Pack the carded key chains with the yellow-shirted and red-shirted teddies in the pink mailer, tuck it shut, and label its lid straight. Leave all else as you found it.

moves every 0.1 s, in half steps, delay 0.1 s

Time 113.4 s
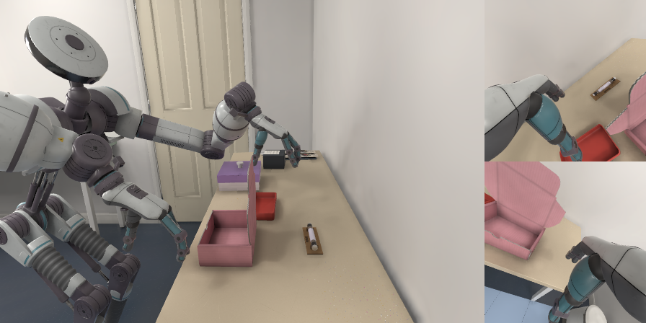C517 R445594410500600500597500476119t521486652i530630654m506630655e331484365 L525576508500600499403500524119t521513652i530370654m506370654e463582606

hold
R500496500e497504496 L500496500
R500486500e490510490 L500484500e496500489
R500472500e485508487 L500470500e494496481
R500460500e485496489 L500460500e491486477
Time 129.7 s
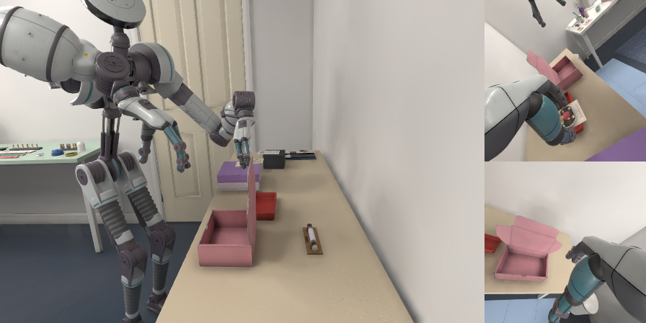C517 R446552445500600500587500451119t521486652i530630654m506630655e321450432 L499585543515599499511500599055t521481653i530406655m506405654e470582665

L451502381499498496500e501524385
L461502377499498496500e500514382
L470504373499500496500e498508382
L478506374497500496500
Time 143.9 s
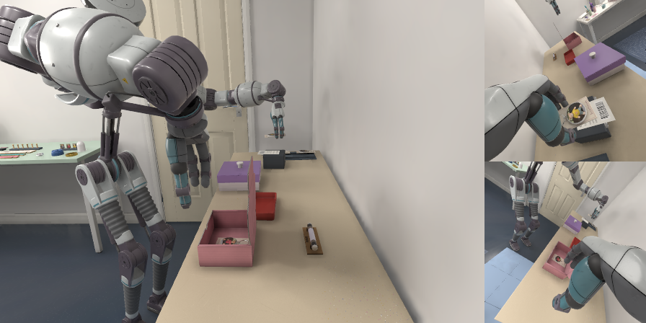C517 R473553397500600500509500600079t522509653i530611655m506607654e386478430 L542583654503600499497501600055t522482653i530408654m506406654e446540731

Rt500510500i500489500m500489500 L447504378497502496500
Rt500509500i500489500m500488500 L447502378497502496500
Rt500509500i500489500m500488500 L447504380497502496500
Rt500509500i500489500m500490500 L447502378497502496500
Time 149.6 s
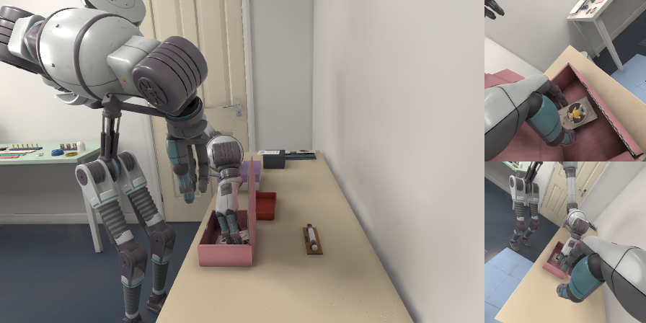C517 R473554397500600500509500600032t521532653i530584655m506584654e386478430 L490617459523597498509500600058t521484653i530406654m506404654e467582596

Lt500504500i500492500
Lt500502500
Lm500498500
Li500499500
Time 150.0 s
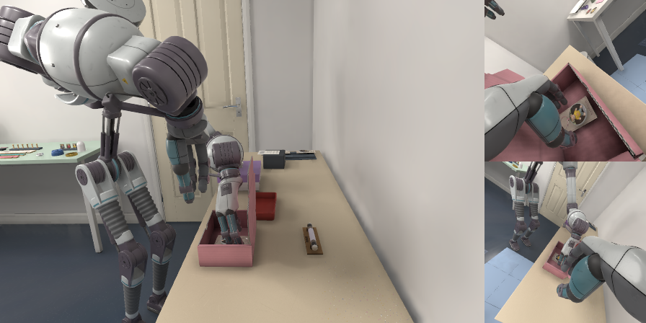C517 R473554397500600500509500600032t521532653i530584655m506584654e386478430 L490617459523597498509500600070t521488653i530398654m505398654e467582596

Lt500499500
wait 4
L498500500
hold
hold
hold
L496448501
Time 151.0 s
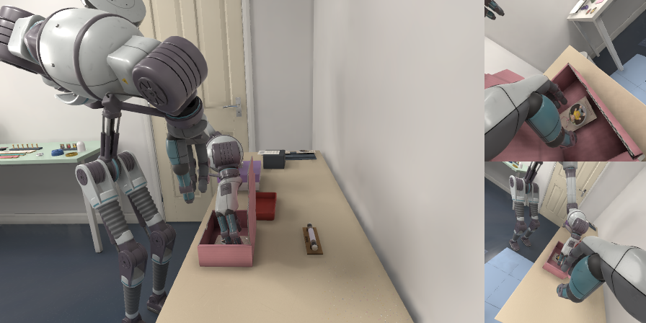C517 R473554397500600500509500600032t521532653i530584655m506584654e386478430 L490617459523597498509500600070t521487653i530397654m505397654e467582596

L490398502
L487366507
L486378523t500498500i500502500m500501500
L491400557503504504500t500494500i500506500m500505500
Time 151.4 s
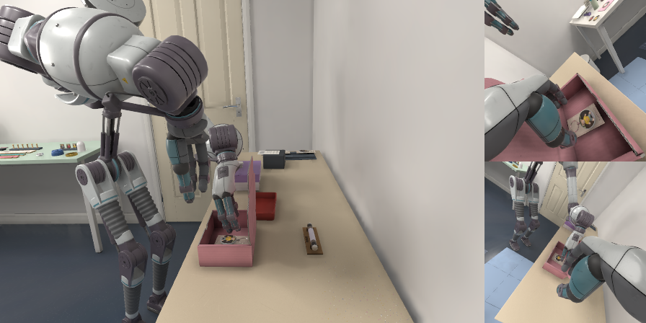C517 R473553397500600500509500600032t521532653i530584655m506584654e386478430 L488601460523597497509501600070t521487653i530397654m505397654e470579595

R500500500 L496424591503506505500t500491500i500509500m500508500
L499448615502506508500t500489500i500511500m500511500
L499458625502506508500t500489500i500511500m500511500
L499464627504508507500t500490500i500510500m500511500
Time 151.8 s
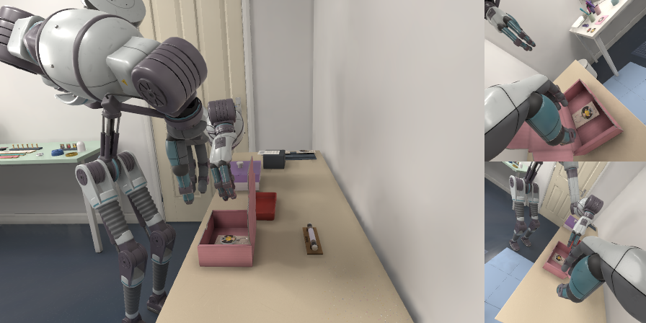C517 R473554397500600500509500600032t521532653i530584655m506584654e386478430 L487584476520598497512500599054t521479653i530406654m505404654e476578605

L499464625504508507500t500493500i500504500m500505500
L505464624504508509500t500498500i500503500m500504500
L509464625504508509500t500502500i500499500m501500500
L519464625504508509500t500498500i500502500m500502500
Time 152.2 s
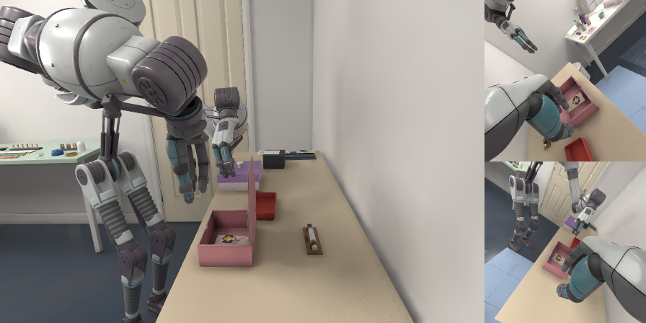C517 R473554397500600500509500600032t521532653i530584655m506584654e386478430 L486577501516599497517500598035t521470653i530414654m506414654e480579625

L527464623504508509500t500499500i500500501m500501500
L539464621504510509500i500501500m500501500
L548464617504510509500t500495499i500503500m500502500e514470591
L560464612504508509500t500499500i500501500m500501500e513468585
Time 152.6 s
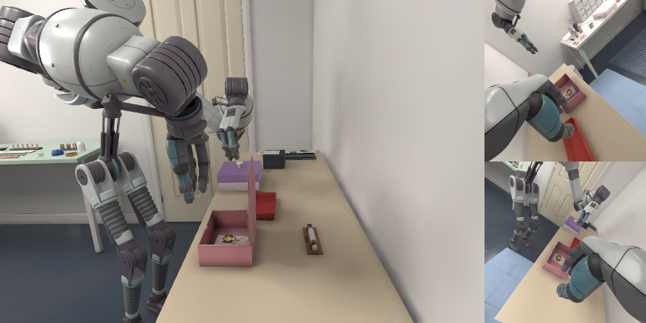C517 R473554397500600500509500600032t521532653i530584655m506584654e386478430 L491569526511599497523500597034t522469653i530415655m506415654e483575646

L567466607504508509500e514464579
L572466604504510507500m500499500e515460574
L574464603504510507500e512458569
L574464603504508509500e511456563
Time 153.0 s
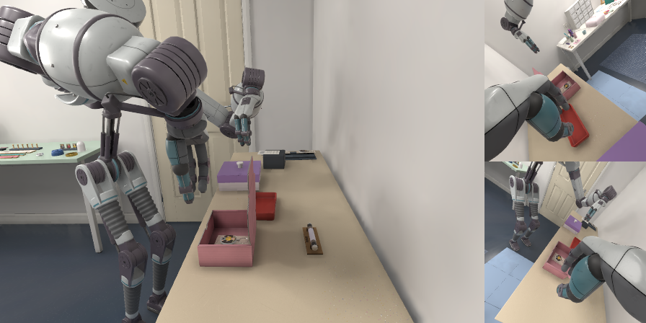C517 R473554397500600500509500600032t521532653i530584655m506584654e386478429 L503562549505600498530500595031t521468653i530416655m506416654e485568663

L569466598504508507500e509458555
L546480564503506505500
L519492525
hold
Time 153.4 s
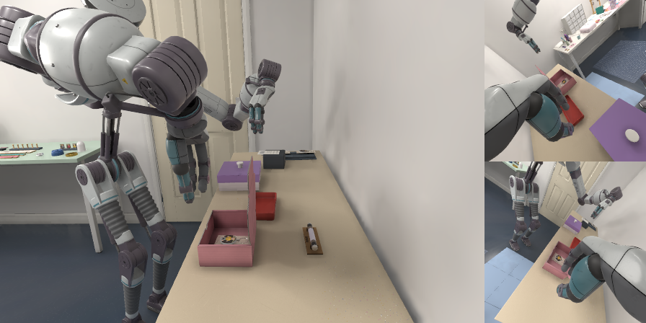C517 R473554397500600500509500600032t521532653i530584655m506584654e386478429 L516556567500600499535501594032t521468653i530416655m506416654e486561675

hold
hold
hold
B500499500
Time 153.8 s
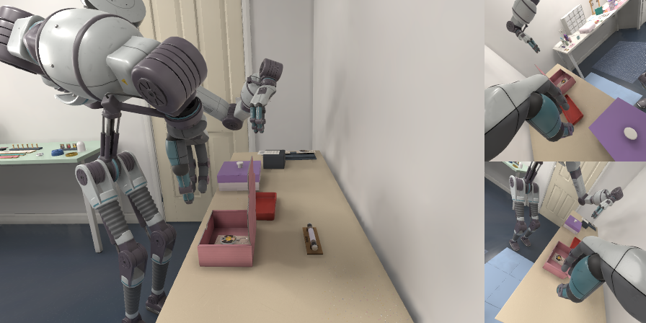C517 R473554397500600500509500600032t521532653i530584655m506584654e386478429 L516556567500600500535500594032t521468653i530416655m506416654e486561674

B500497501
B500493503
B500490504
B500486505
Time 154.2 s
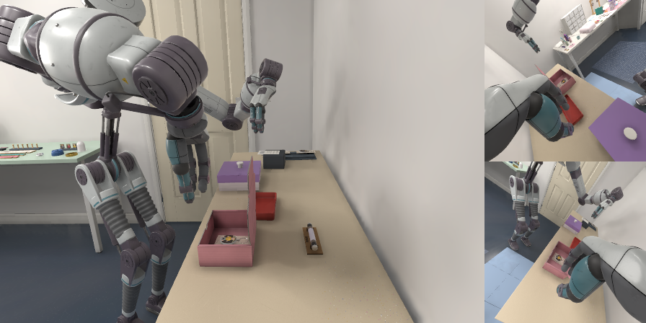C517 R473553397500600500509500600032t521532653i530584655m506584654e386478428 L516556567500600500535500594032t521468653i530416655m506416654e486561674

B500483506
B500480508
B501477509
B501474510
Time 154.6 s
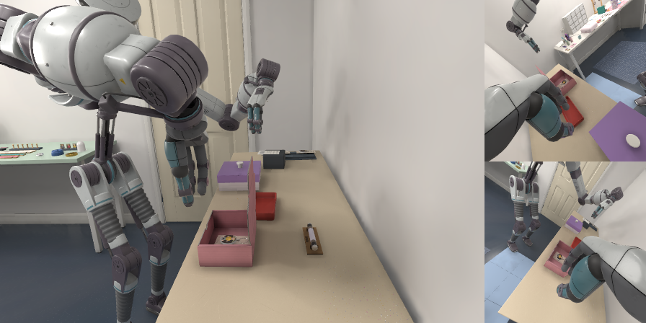C517 R473554393500600500507500600032t521532653i530584655m506584654e386478423 L513556564500600500533500594032t521468653i530416655m506416654e481561670

B501471511
B500469512
B500467513
B501465513
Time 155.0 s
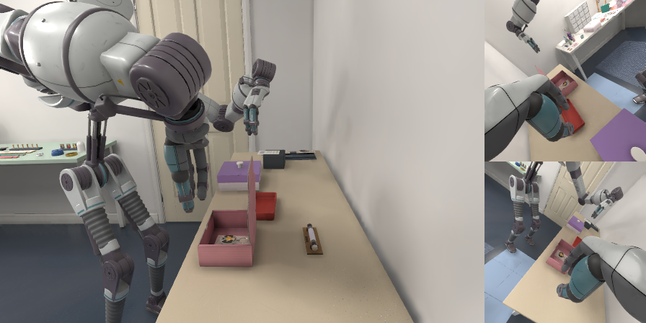C517 R474554386500600500504500600032t521532653i530584655m506584654e386478414 L509556558500600500530500595032t521468653i530416655m506416654e473561664

B501463514
B501461515
B501460516
B501459516
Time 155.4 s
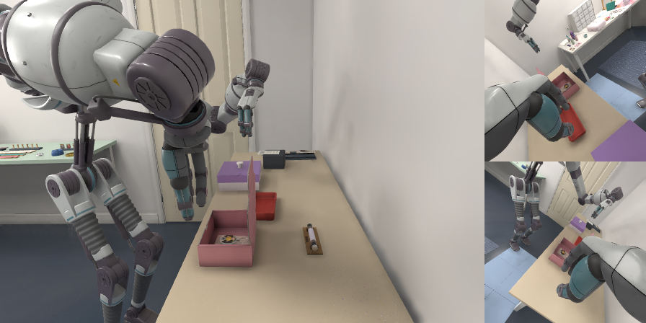C517 R475554378500600500500500600032t521532653i530584655m506584654e386478402 L503556551500600500526500596032t521468653i530416655m506416654e463561655

B501459516
B501459516
B501459516
B501459515
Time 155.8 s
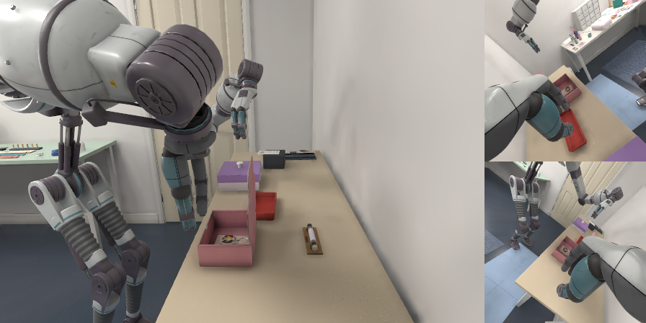C517 R477554368500600500495500600032t521532653i530584655m506584654e387478388 L497556543500600500522500598032t521468653i530416655m506416654e452561645

B501459515
B500460515
B500462515
B501463514
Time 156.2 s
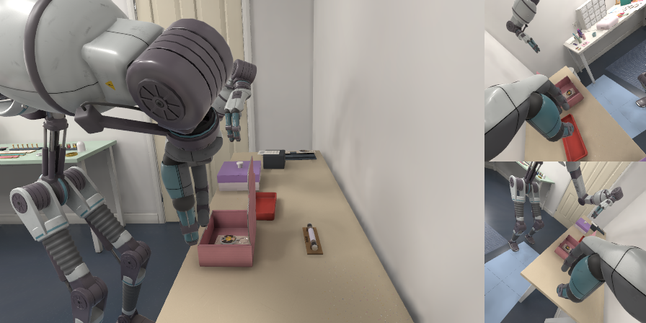C517 R479554358500600500491500600032t521532653i530584655m506584654e388478375 L491556534500600500518500598032t521468653i530416655m506416654e442561634

B501465514
B501467513
B501470512
B501472511
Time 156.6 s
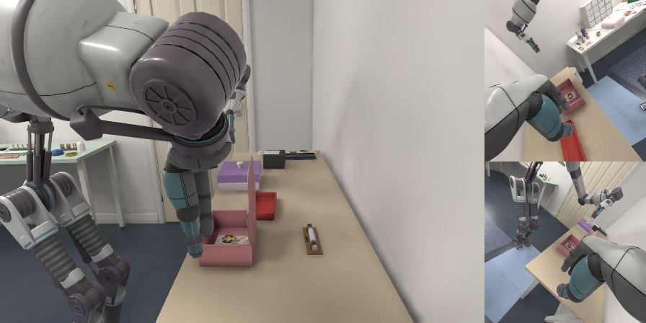C517 R482554351500600500487500599032t521532653i530584655m506584654e390478363 L486556526500600500514500599032t521468653i530416655m506416654e434561624

B500474510
B500477508
B500481507
B500484506
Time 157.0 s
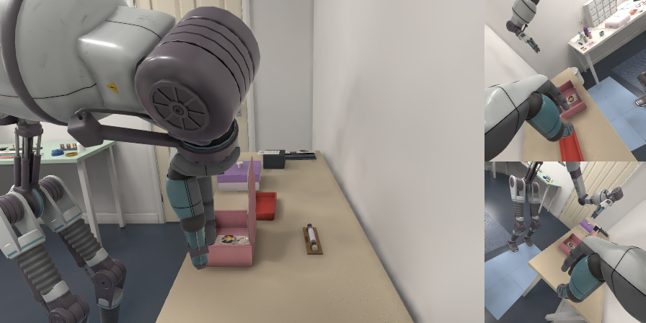C517 R484554345500600500484500599032t521532653i530584655m506584654e391478354 L483556520500600500511500599032t521468653i530416655m506416654e428561616

B500487505
B500490504
B500494503
hold
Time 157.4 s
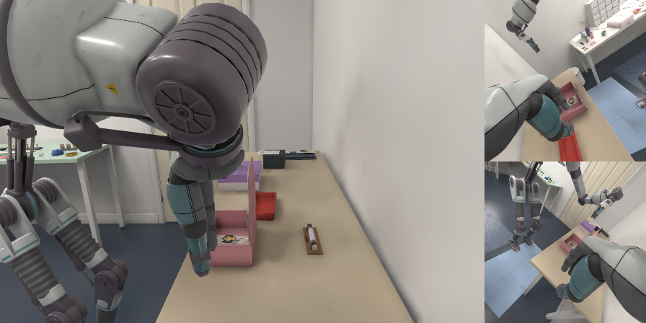C517 R484554342500600500483500598032t521532653i530584655m506584654e392478350 L482556517500600500509500600032t521468653i530416655m506416654e425561613

hold
hold
hold
R500500498
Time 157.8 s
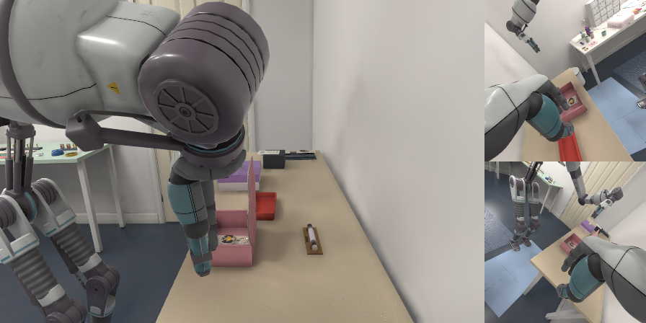C517 R485554342500600500482500598032t521532653i530584655m506584654e392478350 L481556517500600500509500600032t521468653i530416655m506416654e424561612

R499498494
R497496495498502498500
R496494493498504498500
R496492491498504498500
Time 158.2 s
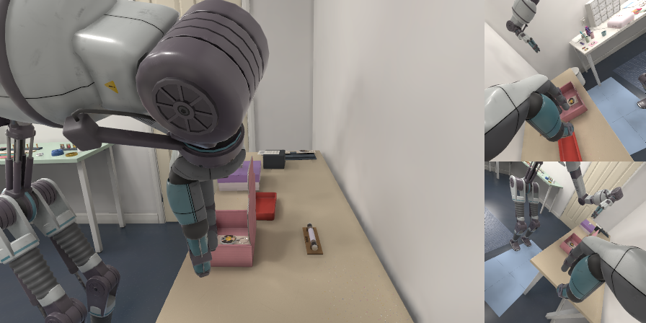C517 R485553341501600500483501599032t521532653i530584655m506584654e392477349 L481556517500600500509500600032t521468653i530416655m506416654e424561612

R496490489498504498500
R493490485496506499500
R492488483495508497500e482482489
R490486480495508497500e480480490
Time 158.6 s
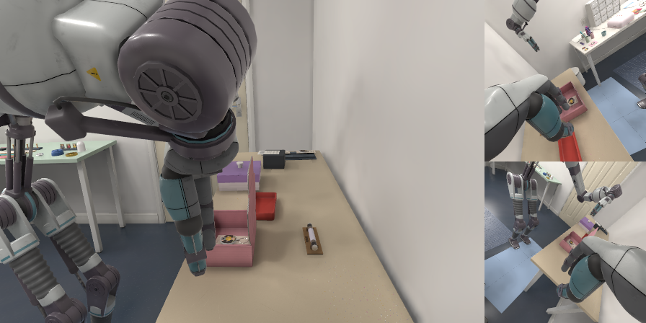C517 R484551338502600497486503599032t521532653i530584655m506584654e389476348 L481556517500600500509500600032t521468653i530416655m506416654e424561612

R490482480495508497500e478480490
R487484478495510497500e475480489
R487482476495510495500e471480486
R485482475495512495500e464478485
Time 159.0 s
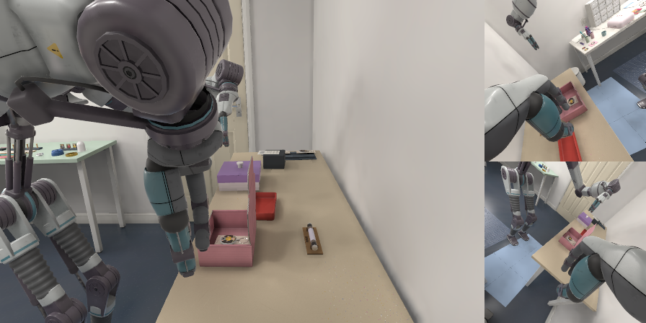C517 R482548334504600494493507600032t521532653i530584655m506584654e385472345 L481556517500600500509500600032t521468653i530416655m506416654e424561612

R484482473493512495500e467478486
R482482471493514495500e465474487
R480480471495514495500e462478485
R476484472497514495500e456480484
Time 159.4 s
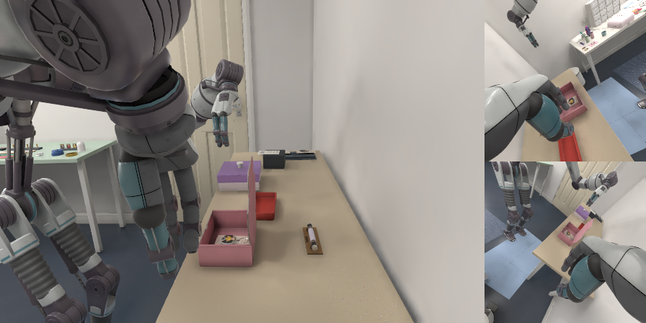C517 R479544328506599489502511599032t521532653i530584655m506584654e377467343 L481556517500600500509500600032t521468653i530416655m506416654e424560612

R477480468494516493500e450478484
R476482470494516493500e449480482
R472484471496518493500e447482482
R470488473498518492500e446484485 Le498494500
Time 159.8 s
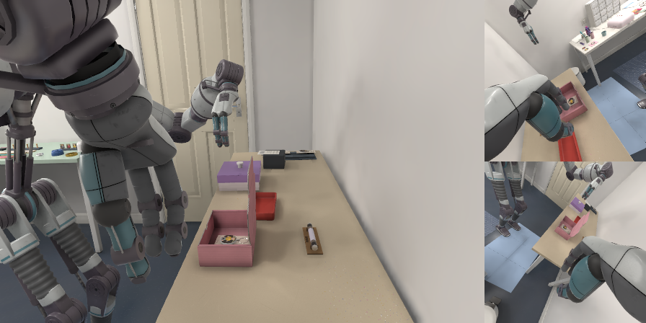C517 R474541322509598484513514598032t521532653i530584655m506584654e368463339 L481556517500600500509500600032t521468653i530416655m506416654e424560612

R472486473498518490500e446484485
R469494476498518492500e442490485
R469490478500520492500e438494484
R469488480500520490500e438494484
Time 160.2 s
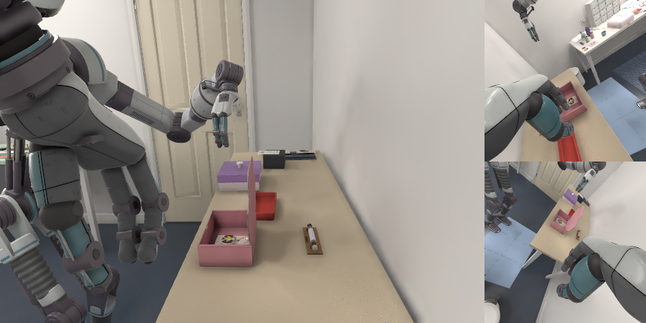C517 R469539317512598482525515596032t521532653i530584655m506584654e357460336 L481556517500600500509500600032t521468653i530416655m506416654e424561612

R468498482502520489500e438498486
R467502486504520489500e434502487
R469500490504522489500e432504487
R473504495506522489500e432508489
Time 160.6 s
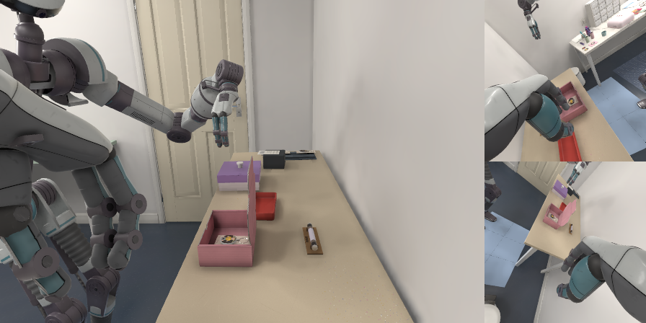C517 R462538313517597481542511590032t521532653i530584655m506584654e344459333 L481556517500600500509500600032t521468653i530416655m506416654e424561612

R474506501507520486500e434514489
R473512508509520486500e434520489
R478508513509520486500e435520491
R481514518512520487500e439528492
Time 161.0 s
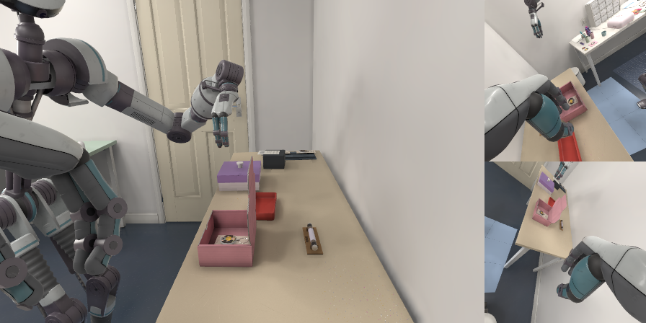C517 R457539313522596482556502583032t521532653i530584655m506584654e330461331 L481556517500600500509500600032t521468653i530416655m506416654e424561612

R484516522513518485500e441536492
R484516524513516485500e440538494
R487512525513514485500e446540495
R485516526514512487500e452544495
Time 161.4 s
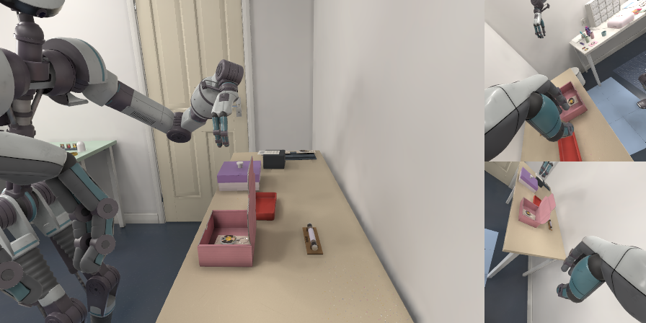C517 R454541317530595487566490575032t521532653i530584655m506584654e318468329 L481556517500600500509500600032t521468653i530416655m506416654e424560612

R484516524514508489500
R484518520512504489500e461552498
R482522514509500492500
R482522510507496493500
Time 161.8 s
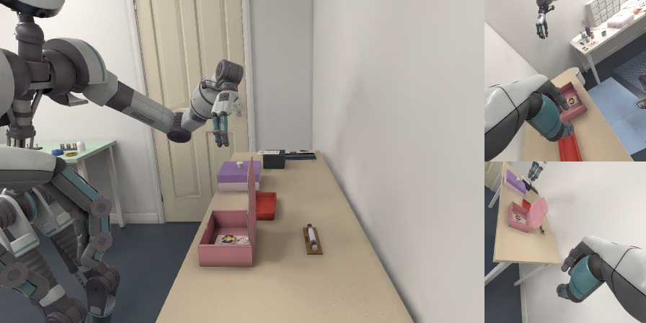C517 R451545322537593494569477569032t521532653i530584655m506584654e308477328 L481556517500600500509500600032t521468653i530416655m506416654e424561612

R481522506505492495500e477554499
R480530504504490497500e485548499
R480532502502488498500
R483538508503484495500
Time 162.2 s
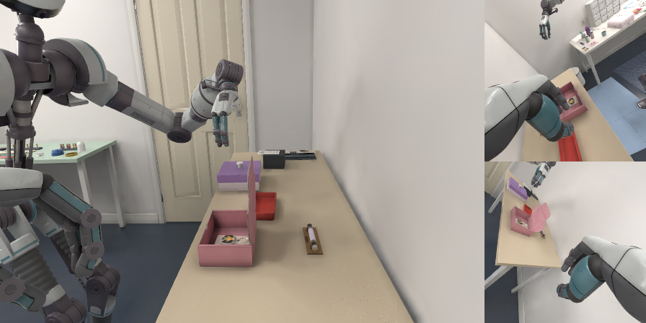C517 R447549324541591499565472571032t521532653i530584655m506584654e303488328 L481555517500600500509500600032t521468653i530416655m506416654e424560612

R488532511503482495500e498560502
R493534516501482496500e506552501
R498530521501482496500e509548502
R504532528501480496500e517554503
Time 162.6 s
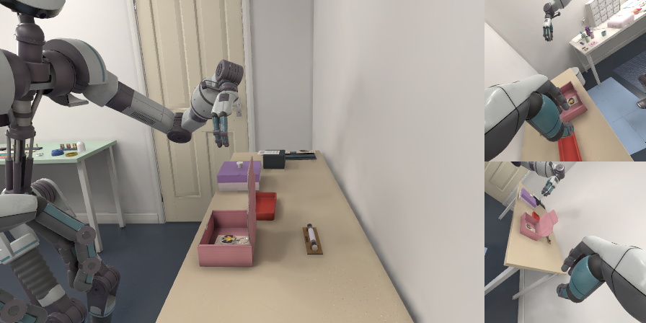C517 R445556326544590505555469578032t521532653i530584655m506584654e303500328 L481556517500600500509500600032t521468653i530416655m506416654e425561612

R508530531501478496500e521554504
R512532536501476494500e527554503
R516526540503476493500e529550504
R521522543503476493500e536548505
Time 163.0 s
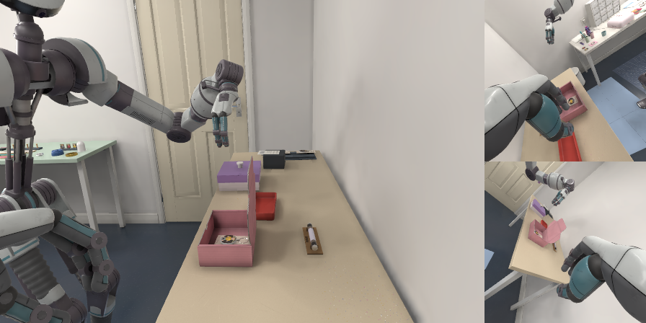C517 R446563333546588513541466585032t521532653i530584655m506584654e307511329 L481556517500600500509500600032t521468653i530416655m506416654e424560612

R526518546500476492500e542542504
R526518550500474492500e546536503
R529514551500472492500e548536505
R531508551498472492500e552532506
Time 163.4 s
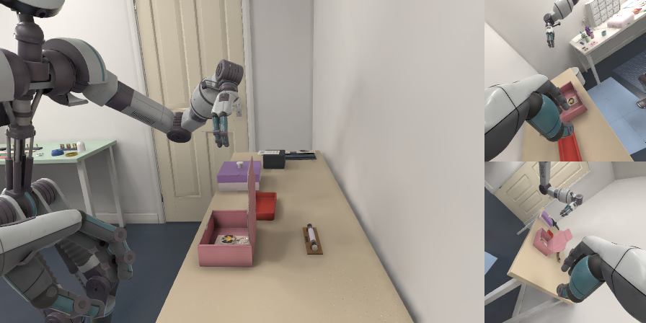C517 R451567343548585522523464590032t521532653i530584655m506584654e315520330 L481556517500600500509500600032t521468653i530416655m506416654e424561612

R531508553498472492500e555530507
R534502554498472490500e555524507
R534500556498472490500e557520507
R534498556498472490500e559516508
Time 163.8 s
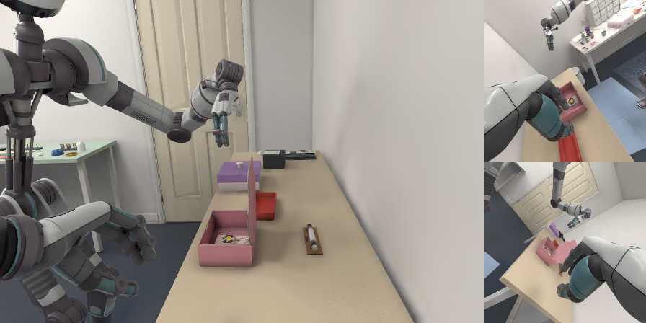C517 R457568354548582531502464593032t521532653i530584655m506584654e326526331 L481556517500600500509500600032t521468653i530416655m506416654e424560612

R534492556498472490500e561512508
R534490554496472491500e561508510
R531490553496472493500e561506510
R531484551496472491500e561500510
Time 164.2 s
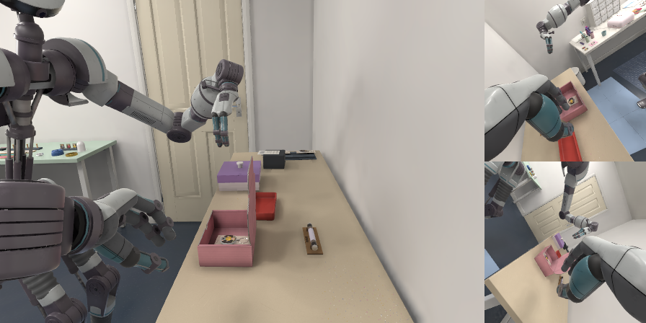C517 R464567366547579539481466592032t521532653i530584655m506584654e338529333 L481556517500600500509500600032t521468653i530416655m506416654e424560612

R529484551496472491500e559496510
R530482549494474491500e559492510
R528480547494474491500e557490511
R526480546494474493500e557488511
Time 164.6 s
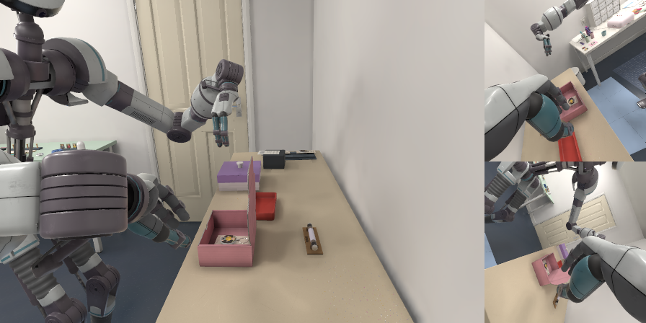C517 R470563377544577545461471587032t521532653i530584655m506584654e350528335 L481556517500600500509500600032t521468653i530416655m506416654e424560612

R525476544494476493500e555484511
R523476542494476493500e553482512
R520478539494476493500e549482512
R519478535493476493500e549480512
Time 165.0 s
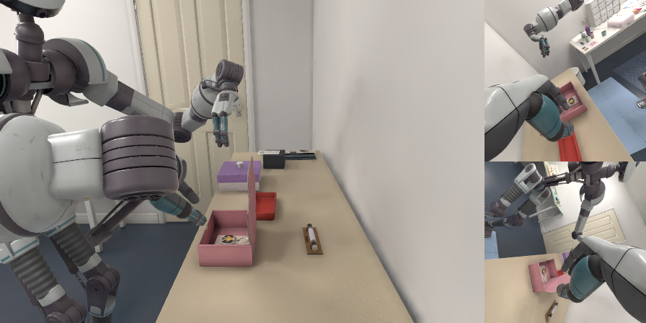C517 R475559386540577550444477580032t521532653i530584655m506584654e362525337 L481556517500600500509500600032t521468653i530416655m506416654e424560612

R519478533493478493500e548478513
R519480533493480493500e544478514
R517482531493480495500e542478514
R514486528491480496500e542476514
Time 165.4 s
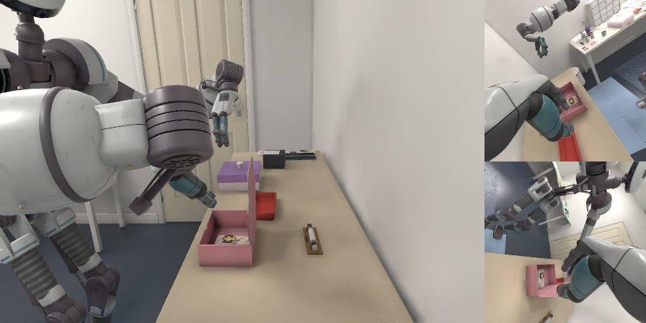C517 R478554393536577552431484571032t521532653i530584655m506584654e371521340 L481556517500600500509500600032t521468653i530416655m506416654e424560612

R515490523489480498500e540478516
R515492522489482498500e540478516
R512496520489484498500e538478515
R512500518487484498500e534480516
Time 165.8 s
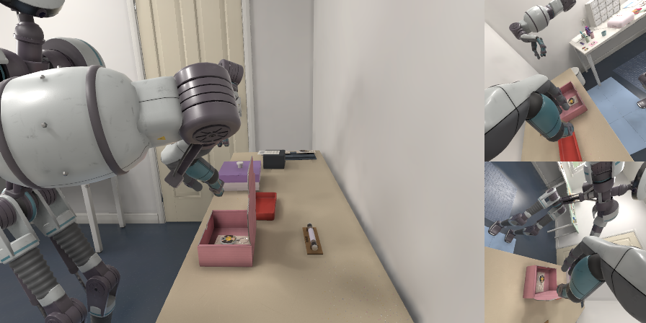C517 R481552399530580552422490561032t521532653i530584655m506584654e380516343 L481556517500600500509500600032t521468653i530416655m506416654e424560612

R511502514488484500500e536480517
R511508514488486500500e536484517
R510508510488488500500e529482514
R510508510488488500500e528482515
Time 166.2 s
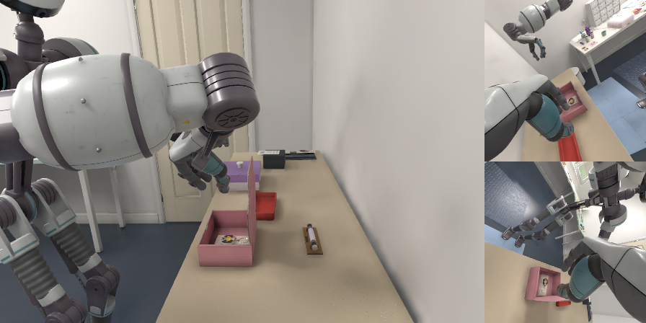C517 R483553402525584548415495553032t521532653i530584655m506584654e387512347 L481556517500600500509500600032t521468653i530416655m506416654e424560612

R509506506488488502500e528482515
R507510505488490502500e523488514
R507506505490492500500e519490512
R505504503490494500500
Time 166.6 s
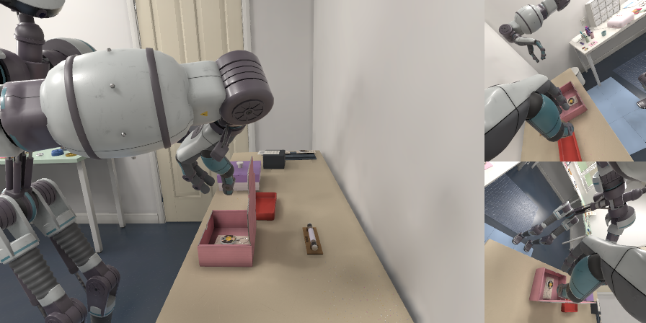C517 R485555403520588543411498546032t521532653i530584655m506584654e392509350 L481556517500600500509500600032t521468653i530416655m506416654e424561612

R502504502492496502500
R502506502494496501500
hold
hold
